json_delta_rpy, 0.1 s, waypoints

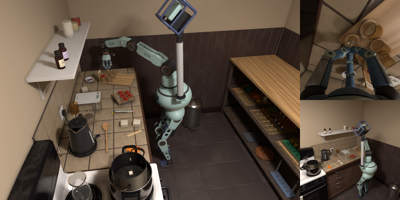R 554 -401 1002, 1 -1 -100, -6 100 -1, 1, tips 0 -8 147, 7 5 146, -8 4 147. Base. Camera 328 1704 2034, -8 -81 -57, -99 11 -2

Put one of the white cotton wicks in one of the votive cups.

{"arm": {"position": {"x": -0.2, "y": -0.4, "z": 0.0}, "rotation": {"roll": 0.4, "pitch": 0.3, "yaw": -0.4}, "grip": 0.08, "thumb": {"thumb_x": 0.0, "thumb_y": -7.0, "thumb_z": 0.0}, "index": {"index_x": 6.2, "index_y": 3.6, "index_z": -0.3}, "middle": {"middle_x": -6.0, "middle_y": 3.5, "middle_z": -0.6}}, "base": {"forward": 0.1, "left": -0.1, "turn_left": 0.0}}
